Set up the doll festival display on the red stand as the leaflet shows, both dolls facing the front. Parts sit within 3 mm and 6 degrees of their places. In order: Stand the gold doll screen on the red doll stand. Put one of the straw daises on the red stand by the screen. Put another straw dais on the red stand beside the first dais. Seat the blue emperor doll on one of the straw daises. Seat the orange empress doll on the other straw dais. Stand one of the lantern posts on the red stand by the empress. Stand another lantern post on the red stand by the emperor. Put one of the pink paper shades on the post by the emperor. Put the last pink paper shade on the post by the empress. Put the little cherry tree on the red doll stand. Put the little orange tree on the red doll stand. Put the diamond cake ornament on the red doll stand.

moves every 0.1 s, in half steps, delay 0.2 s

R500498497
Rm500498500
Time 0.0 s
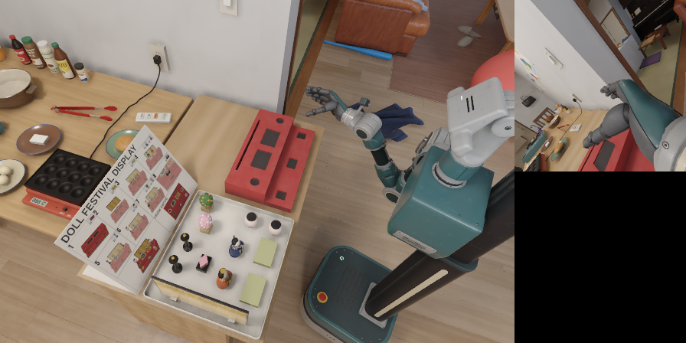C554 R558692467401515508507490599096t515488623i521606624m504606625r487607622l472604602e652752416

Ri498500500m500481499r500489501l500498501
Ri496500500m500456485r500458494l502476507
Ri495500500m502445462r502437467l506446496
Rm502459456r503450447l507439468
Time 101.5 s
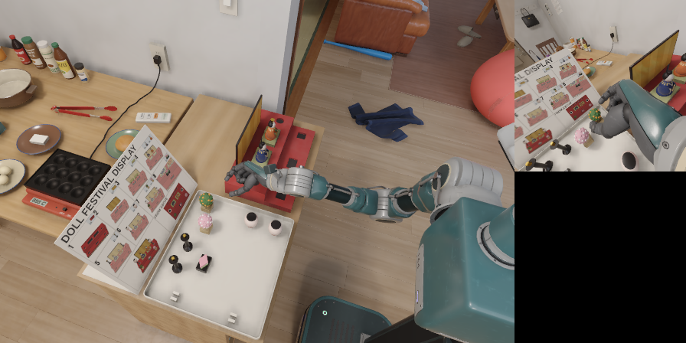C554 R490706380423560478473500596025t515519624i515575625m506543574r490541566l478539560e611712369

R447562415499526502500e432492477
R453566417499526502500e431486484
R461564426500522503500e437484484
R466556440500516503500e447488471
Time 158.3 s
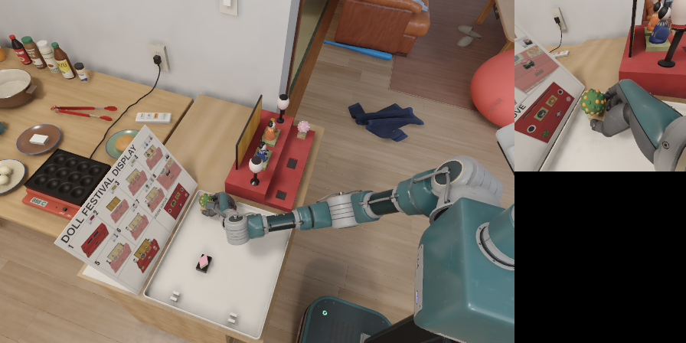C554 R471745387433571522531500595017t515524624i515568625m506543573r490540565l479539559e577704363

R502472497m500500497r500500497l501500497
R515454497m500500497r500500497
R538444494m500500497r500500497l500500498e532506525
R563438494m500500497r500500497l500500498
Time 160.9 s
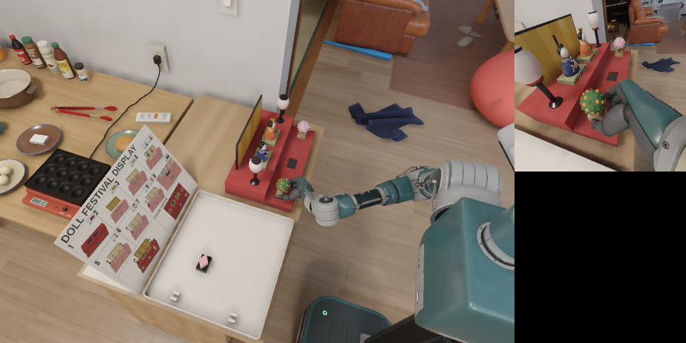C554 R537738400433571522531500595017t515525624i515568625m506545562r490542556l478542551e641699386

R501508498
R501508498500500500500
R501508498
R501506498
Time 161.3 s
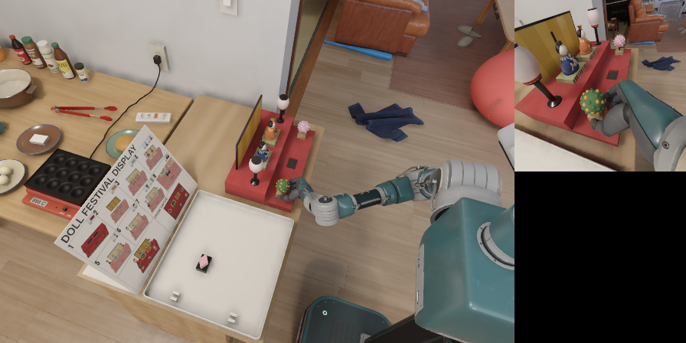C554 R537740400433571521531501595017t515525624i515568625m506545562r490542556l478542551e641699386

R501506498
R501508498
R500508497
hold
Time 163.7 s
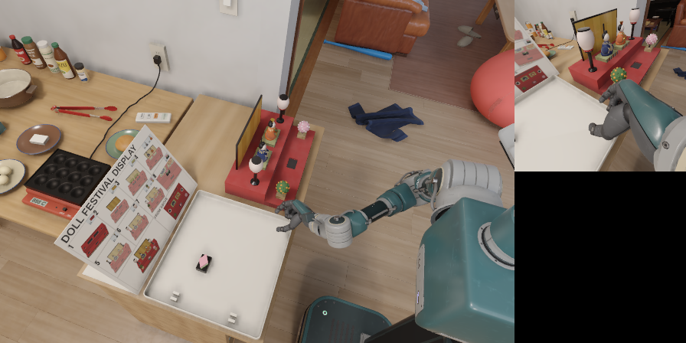C554 R529733368432574495492499600031t515515624i515579625m506544574r490540565l478539559e639701383

R399498454500458497500e421504514
R395498456500460497500e415500512
R392496456502462497500e408496507
R395496456502466497500e406494500
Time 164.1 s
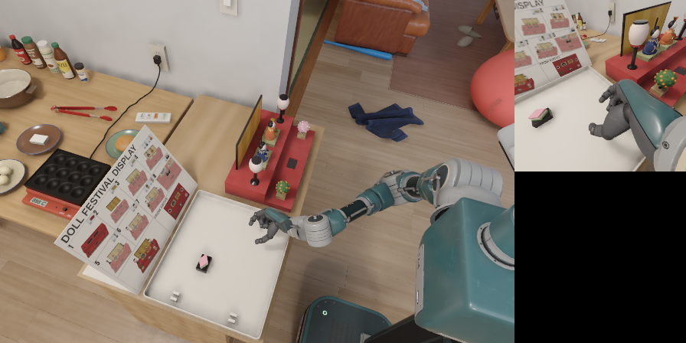C554 R510733357438575477465500594031t515515624i515579625m506544574r490540566l478539559e623703385

R399496454500468497500e408494494
R412498454498474499500e417494489
R425502459498482499500
R447510467500488500500
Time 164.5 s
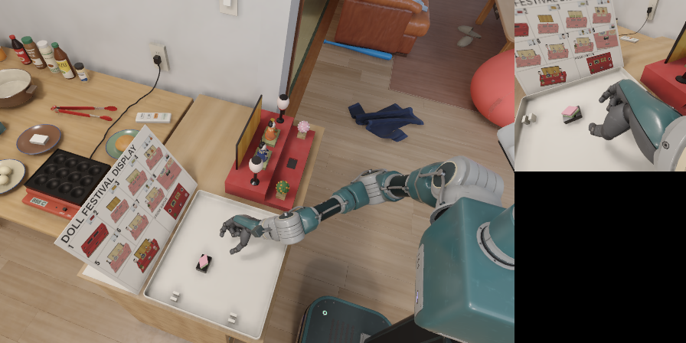C554 R489733348446576464444500583031t515515624i515579625m506544574r490540566l478539559e604703385

R466516476
R484512485500496500500
hold
hold
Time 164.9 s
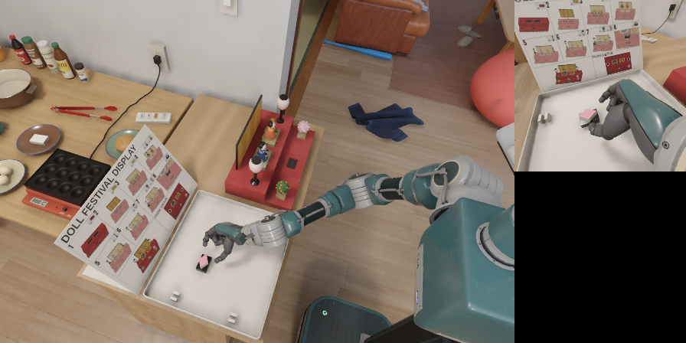C554 R479735342449576460438500578031t515515624i515579625m506544574r490540566l478539559e594703381

hold
R495508494t500505500i500495500
R489518489
R482528484t500505500
R481528482503500500500t500504500i500496500m500500499r500500499
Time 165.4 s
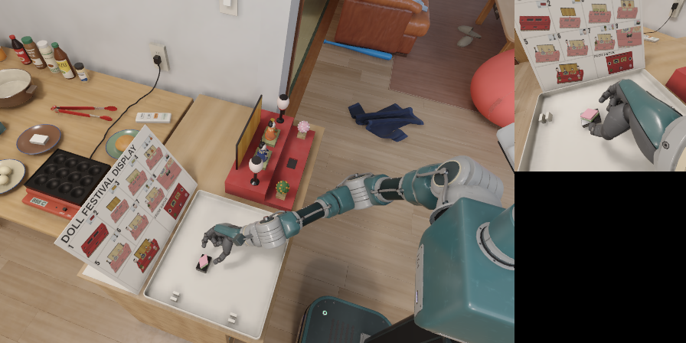C554 R478736342450576460437500578030t515516624i515578625m506544574r490540566l478539559e593703380

R484524485t500501500i500499500m500499500r500501500
R489518489t500503500i500496500
R495510494t500499500i500501500
Rt500499500i500501500m500501500
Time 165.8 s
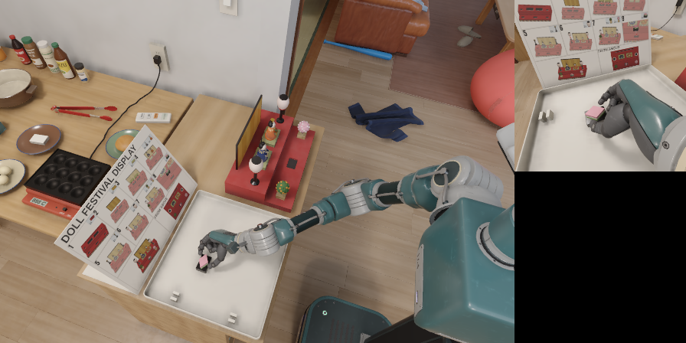C554 R474741339450577460437500578022t515521624i515573625m506544574r490540566l478539559e589704375

Rm500501500r500499500
hold
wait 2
Re510514477
Re518524458
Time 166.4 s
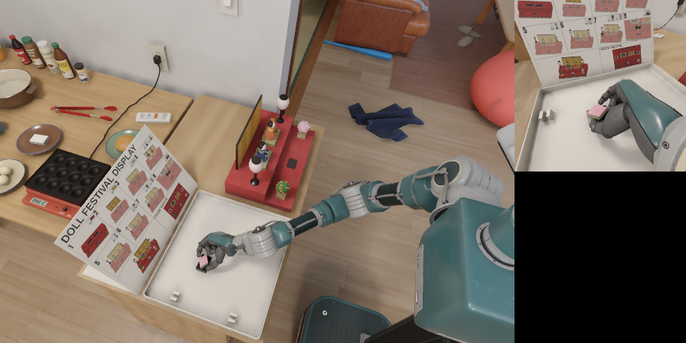C554 R474743338450577460437499578023t515520624i515574625m506544574r490540566l478539559e589705374

R502502497e522528449
Rt500502500i500497500e517524452
Rt500505500i500495500
Ri500495500
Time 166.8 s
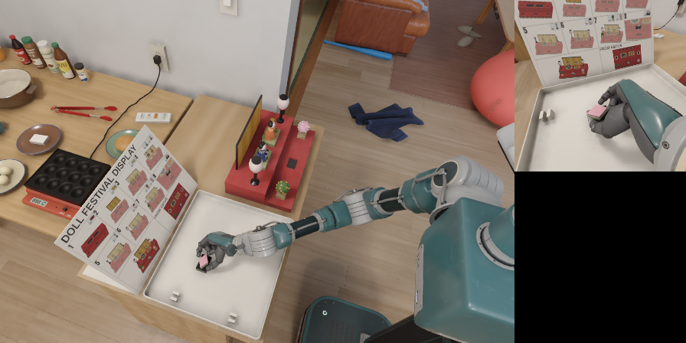C554 R474743338450577460437500578023t515520624i515574625m506544574r490540566l478539559e592708368

R503498500t500504500i500495500
Rt500503500i500495500
Rt500503500i500495500
Rt500503500i500495500
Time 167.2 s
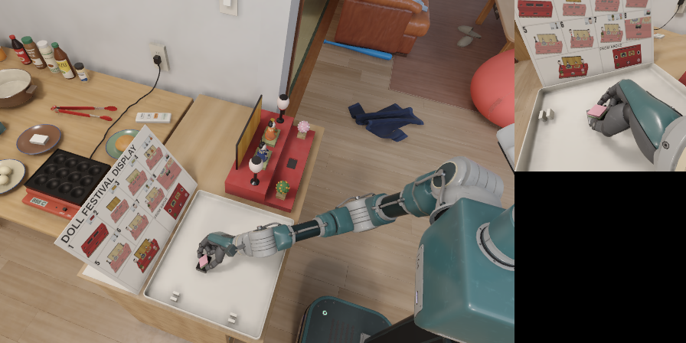C554 R474743338450577460437499578016t515525624i515568625m506544574r490540566l478539559e593710364

Rt500504500i500494500
Rt500502500i500496499
Rt500507498i501493497m500500498r500501498l500500498
Rt501512497i502489496m500500497r500500497l501500497
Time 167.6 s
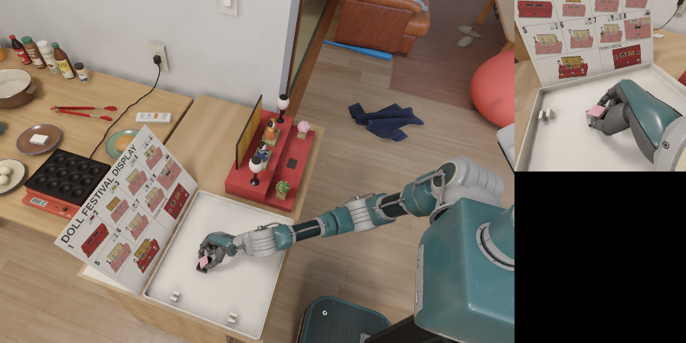C554 R474743338450577460437499578012t515527624i515564626m506544574r490540566l478539559e593710364

Ri502490497m500500497r500500497
R501496498t501512497m500500497r500500497l501501497
R501482498i501490497m500500497r500500497
R500462500i501489497m500500497r500500497l500500498
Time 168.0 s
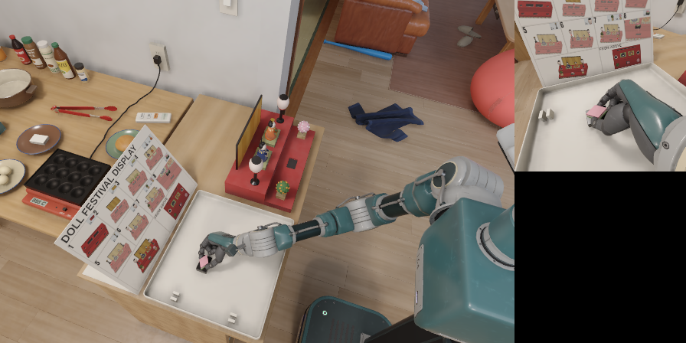C554 R474743338450577460437499578011t515527624i516563625m506544572r490540563l479539557e593710364

R502440501m500500497r500500497l500500498
R505422504
R510404510m500500497r500501497l500501498
R516392518500500500500
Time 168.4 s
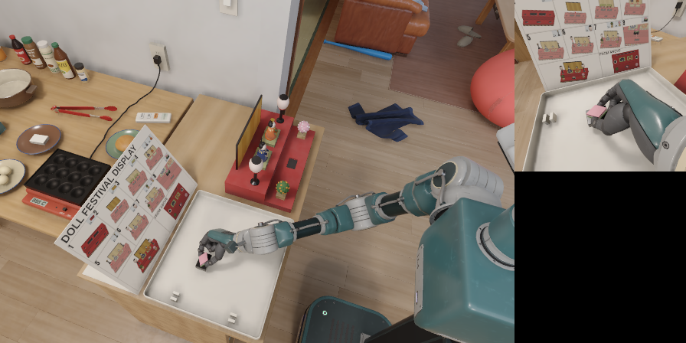C554 R474736338450577460437499578011t515528624i515563625m507544568r490540560l479540554e593709366

R522388524m500500497l500501498e486480537
R525388530m500500497r499501499e484476543
R530390536e487474546
R535396543e493474545
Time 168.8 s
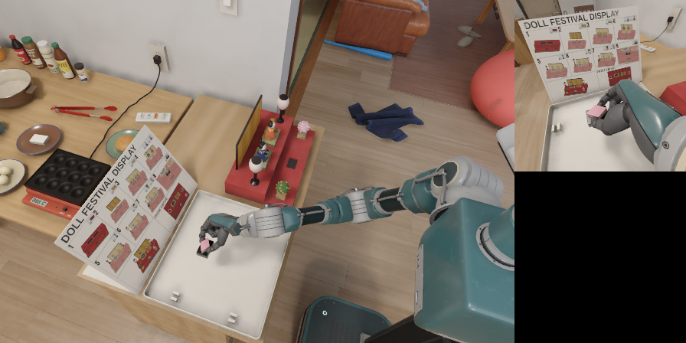C554 R477716342450577460438500578011t515528624i515563625m507544565r491541557l479541552e591707371

R543404552m500501500r500501499l500501500e503472551
R550416562
R559434574
R564450583
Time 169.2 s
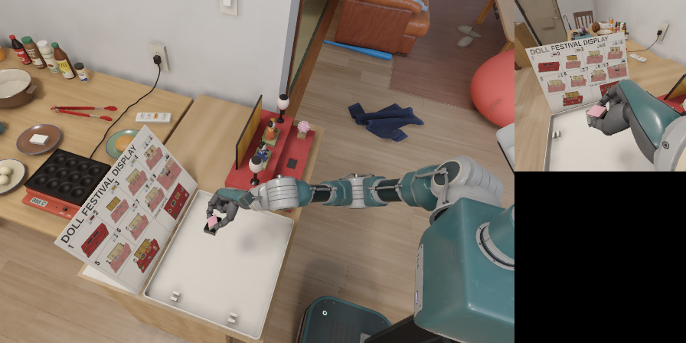C554 R483695351450577460438500578011t515528624i515563625m507544563r490542556l478541551e589702380

R569468587
R572480589e592470561
R572490589
R573494592
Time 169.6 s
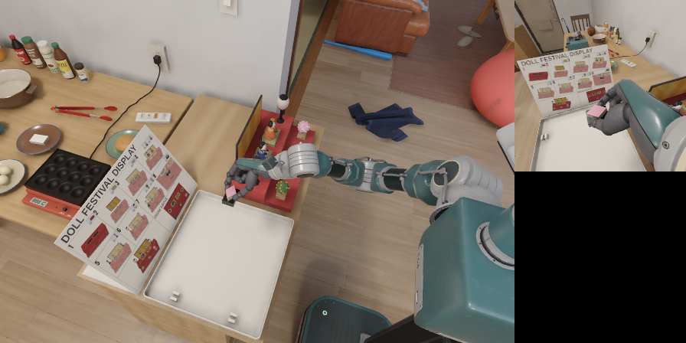C554 R496685368450577460438500578011t515528624i515563625m507545563r490542556l478542551e600697392

R573496592
R573500592
R571502591
R571508591
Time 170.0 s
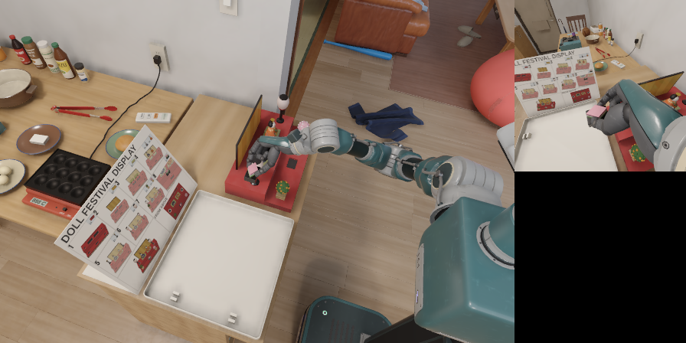C554 R511683387450577460438500578011t515528624i515563625m507545563r490542556l478542551e621690401

R571514591
R569522590
R568536586
R563550582
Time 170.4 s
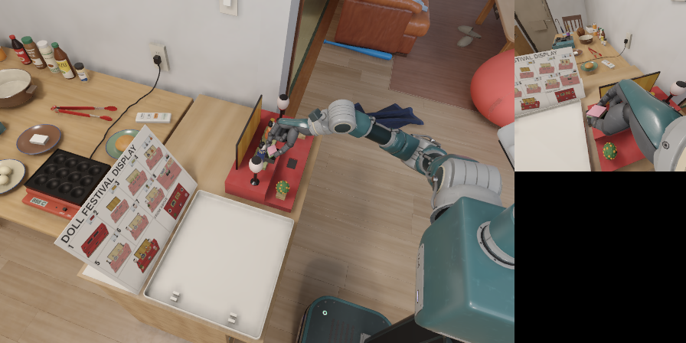C554 R525685406450577460438500578011t515528624i515563625m507545563r490542556l478542551e640684401

R558566576
R552578566
R547592557
R540598549
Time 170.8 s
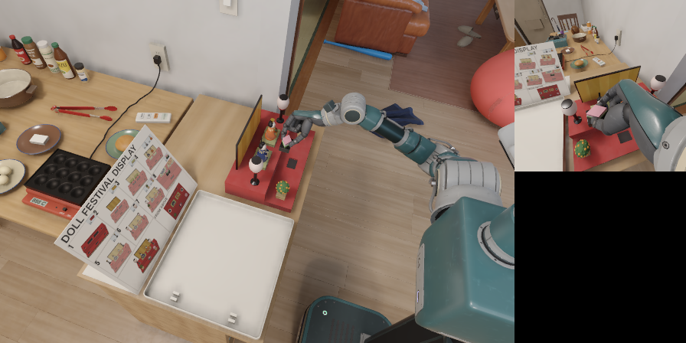C554 R538695423450577460438500578011t515528624i515563625m507545563r490542556l478542551e651685395

R532604543
R526604535
R522596524
R515582517
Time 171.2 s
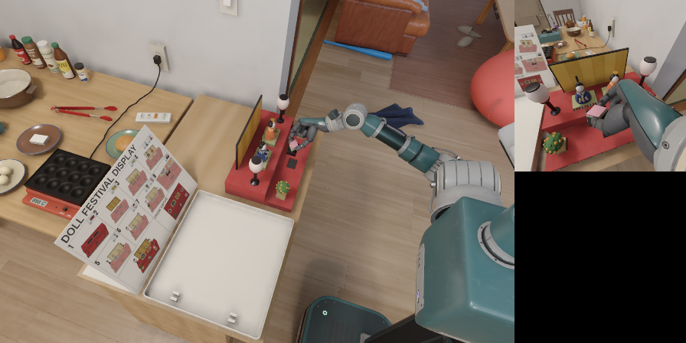C554 R546714433450577460438500578011t515528624i515563625m507545563r490542556l478542551e655689389

R509564507
R505546504
R503526500
hold
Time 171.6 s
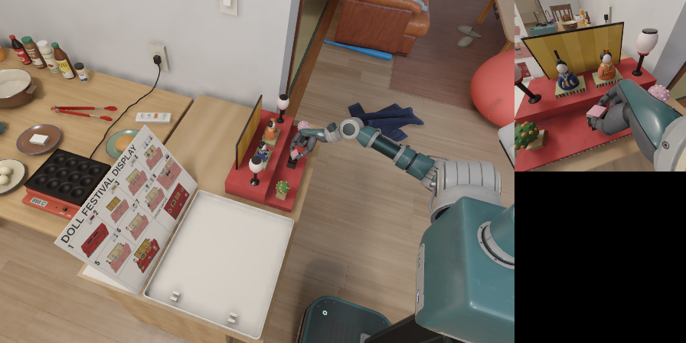C554 R549732438450577460438500578011t515528624i515563625m507545563r490542556l478542551e653693385

hold
hold
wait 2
R498502499501500498500
R497506500501498496500
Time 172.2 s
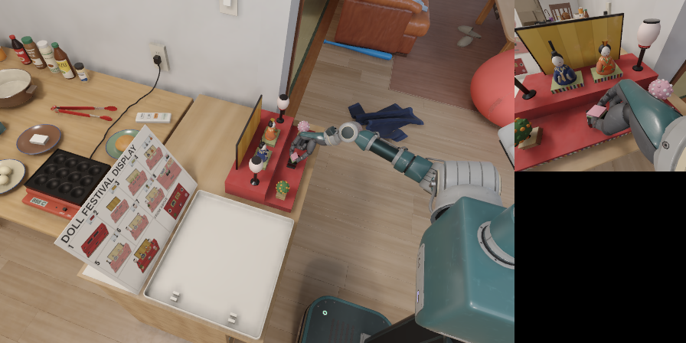C554 R550735438450577460438500578011t515528624i515563625m507545563r490542556l478542551e652694385

R496510502
R497510500
R498508499
R500506497
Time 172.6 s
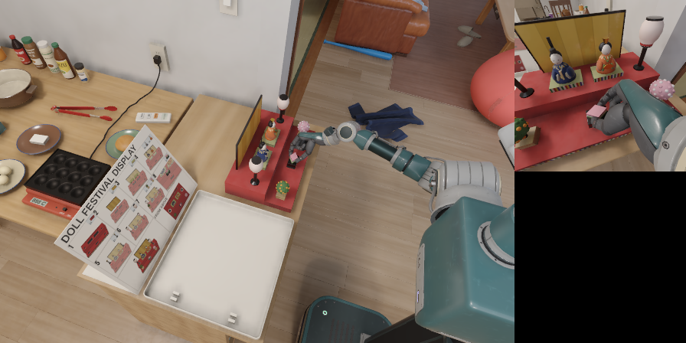C554 R549737438452578460437501578011t515528624i515563625m507545563r490542556l478542551e651694386

R501508498501500498500
R501510498
R501508498
R500504497
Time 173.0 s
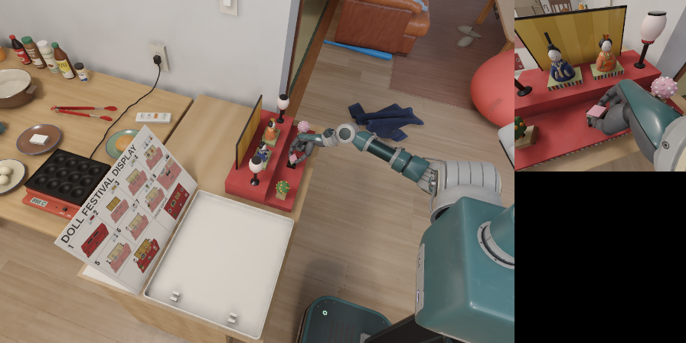C554 R549739438452578460437501578011t515528624i515563625m507545563r490542556l478542551e650694385

hold
hold
R500500497499500502500t500506499i501494499
Rt500501500i500499500
R500500497500500500500t500499500i500501500
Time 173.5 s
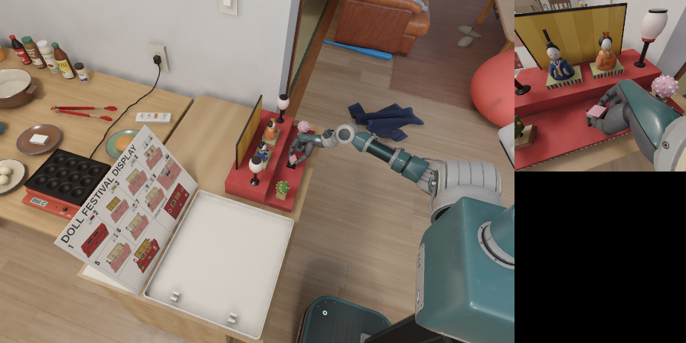C554 R549739438452578460437501578011t515528624i515563625m507545563r490542556l478542551e650695385

R500500497501500498500t500499500i500502500
Rt500498500i500502500
R501498498t500497500i500503500
R508488503t500492500i499510500m500500502r500498502l500499501
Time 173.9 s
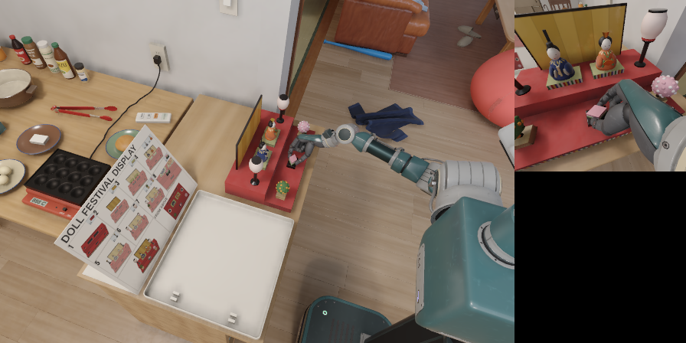C554 R549739438452578460437501578014t515526624i515564625m507545563r490542556l478542551e650695385

R514474508t500489500i500514500m500498507r500498506l501498505
R517456514t500492500i500511500m500498508l500499503
R520444516i500505500m500499507l501498505
R520434513m500500505r500500502l500499504
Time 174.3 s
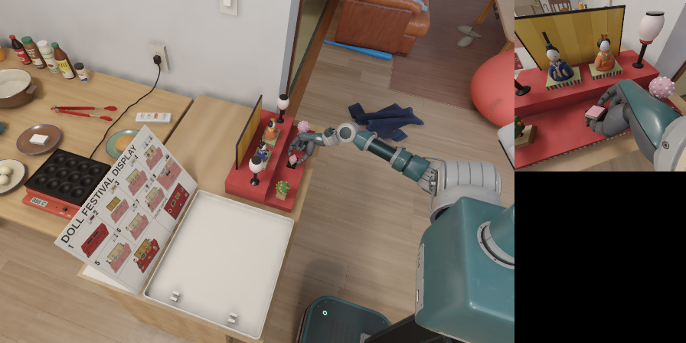C554 R550738439452578460437502578025t515519624i515574626m507544566r490540558l478541553e651694386

R515432509r500500502
R508440503r500500502l500500502
R503452500r500500502
R501474498r500500502l501500501e507486511
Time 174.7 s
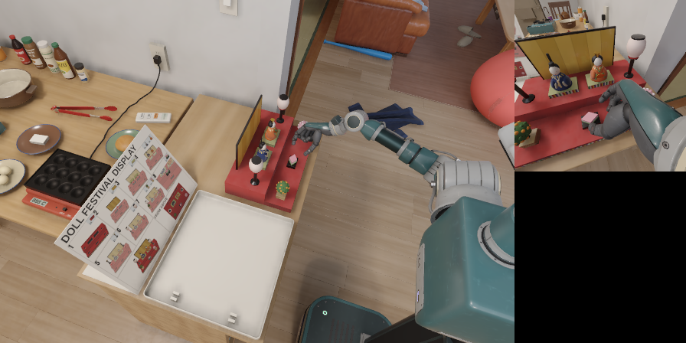C554 R554726443452578460437501578031t515515624i515579626m507543574r490540563l478539558e655689388

Rr500500502
hold
hold
hold
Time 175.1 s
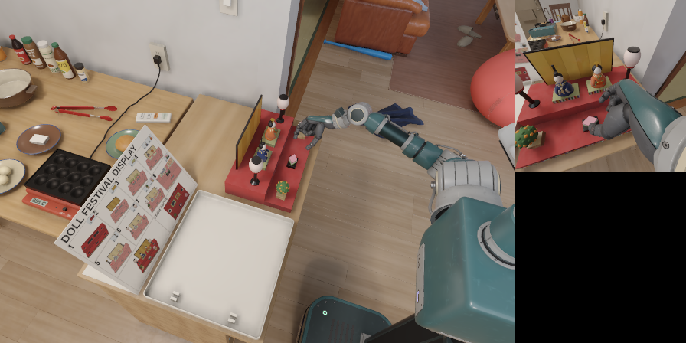C554 R555719443452578460437501578031t515515624i515579626m507543574r490540565l479539559e657686390

hold
hold
hold
hold
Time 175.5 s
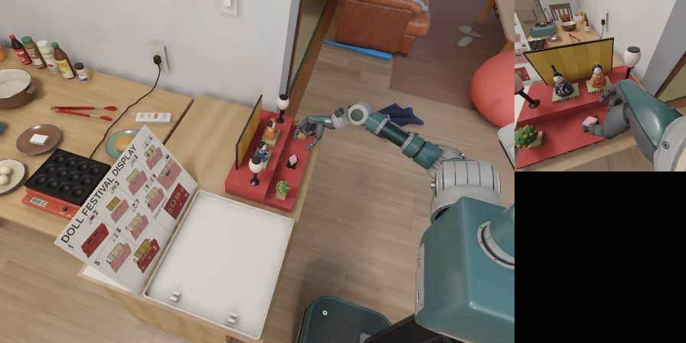C554 R555720443452578460437501578031t515515624i515579626m507543574r490540566l479539559e657686390

hold
hold
hold
hold
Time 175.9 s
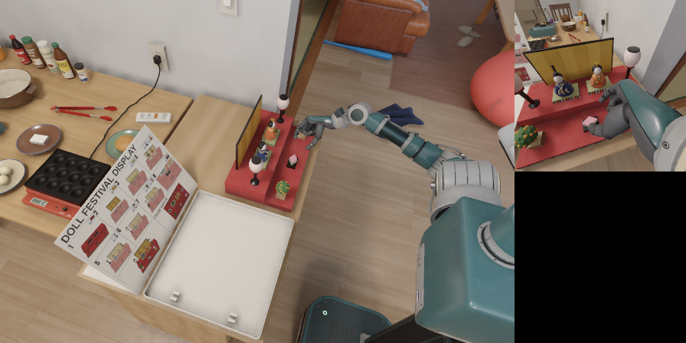C554 R555720443452578460437501578031t515515624i515579626m507543574r490540566l479539559e657686390

done
